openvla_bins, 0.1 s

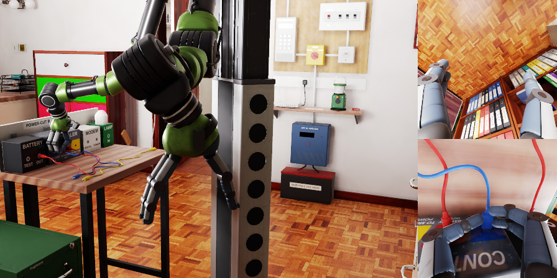R -585 56 1779, -5 100 4, -26 3 -96, 10, tips 0 -14 127, 12 11 130, -12 14 131. L -28 110 733, -1 98 20, 93 -7 37, 126, tips 0 75 145, 12 -74 147, -12 -74 147. Base. Camera 1261, 1 -98 -20

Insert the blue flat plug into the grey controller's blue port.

124 127 129 128 128 128 0 128 128 128 128 128 128 128 128 128 128 128 128 128 128 128 255 128 128 128 128 128 128 128 128 128 128 128 128
